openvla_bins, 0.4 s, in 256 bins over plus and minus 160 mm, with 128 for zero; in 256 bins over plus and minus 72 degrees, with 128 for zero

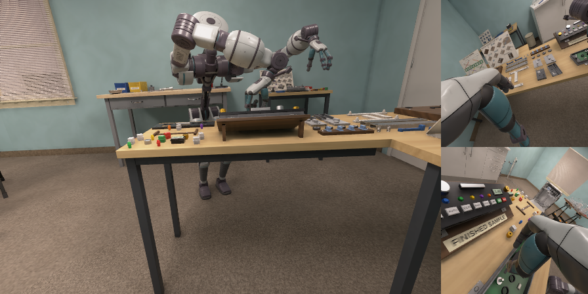R 172 -165 957, 5 95 32, -95 14 -27, 21, tips 21 29 153, 23 87 154, 9 54 93. L 596 -489 1229, 5 95 31, -30 -28 91, 119, tips 22 14 152, 30 -130 154, 6 -130 154. Base. Camera 969, -5 -95 -31

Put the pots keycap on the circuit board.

126 105 120 128 128 128 33 128 132 128 128 126 128 128 128 128 128 128 128 128 128 128 255 128 128 128 128 128 128 128 128 128 128 128 128
